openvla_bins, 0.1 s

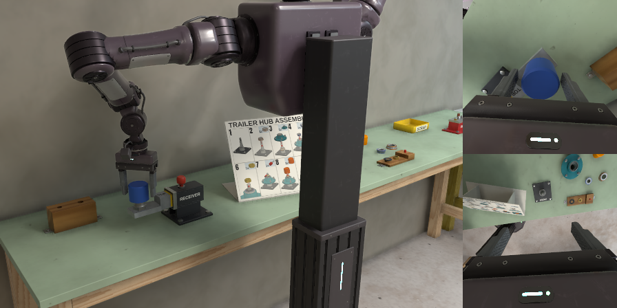R 419 -453 1755, 0 95 31, 84 -17 52, 110. L -269 109 1400, 0 95 32, -98 -6 20, 76. Base. Camera 658, 0 -95 -31

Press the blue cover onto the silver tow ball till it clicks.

128 128 128 128 128 128 255 128 122 126 128 128 128 176 128 128 128
